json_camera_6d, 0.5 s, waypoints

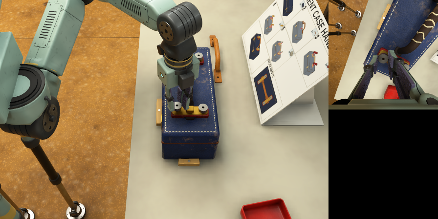R 33 -19 859, 1 62 78, 88 -37 28, 23. Base. Camera 1639, -1 -62 -78
{"arm": {"position": [0.033, -0.019, 0.859], "rotation": [-0.466, -0.691, 0.553, 0.885, -0.373, 0.280], "gripper": 0.023}, "base": [0.000, 0.000, 0.000]}

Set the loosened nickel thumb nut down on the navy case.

{"arm": {"position": [0.031, -0.033, 0.851], "rotation": [-0.057, -0.783, 0.620, 0.998, -0.053, 0.024], "gripper": 0.018}, "base": [0.000, 0.000, 0.000]}
